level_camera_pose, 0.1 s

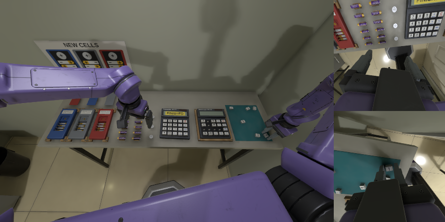R 518 629 282, -1 100 -1, 33 0 -94, 27. L -117 468 270, 0 100 0, 95 0 -31, 94. Base. Camera 650, 0 83 56, 100 0 0
R629657321499600499533500406027 L471617317500600500595500469094 B500500500

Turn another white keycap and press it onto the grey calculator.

R629657321500600500533500406027
